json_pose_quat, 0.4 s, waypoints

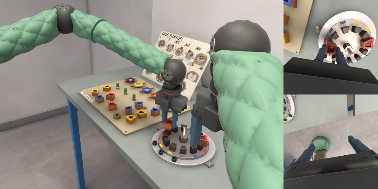R 586 -431 1124, 0 0 -100, 0 -100 0, 110. L 799 -57 924, 0 1 -100, 27 -96 -1, 31. Camera 244 -657 1437, 52 73 -44, 82 -57 2
{"right": {"position": [0.586, -0.431, 1.124], "rotation": [0.000, -1.000, 0.000, 0.001], "gripper": 0.110}, "left": {"position": [0.799, -0.057, 0.924], "rotation": [0.003, -0.991, -0.135, 0.000], "gripper": 0.031}}

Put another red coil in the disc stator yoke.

{"right": {"position": [0.586, -0.430, 1.124]}, "left": {"position": [0.799, -0.057, 0.921], "rotation": [0.001, -0.991, -0.135, -0.002], "gripper": 0.000}}
